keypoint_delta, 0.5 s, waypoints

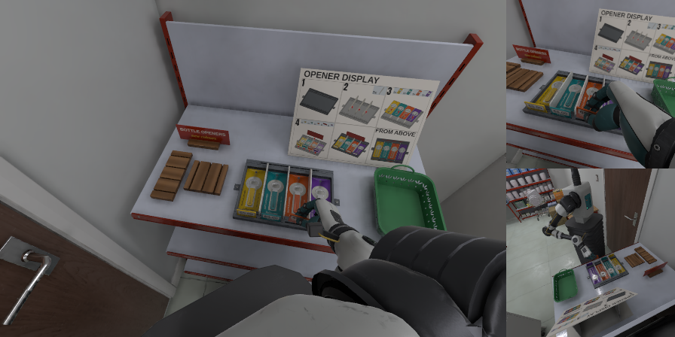R 127 602 280, -48 84 24, 28 -11 95, 0, tips 15 40 124, 23 53 125, 6 53 125, -10 43 56, -22 41 51. Base. Head -27 53. Camera 1540, 0 80 60, 100 0 0

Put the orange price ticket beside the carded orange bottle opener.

R495522492501504478498506479t501513496i499493497m500494496r500500500l500500500 B500500500
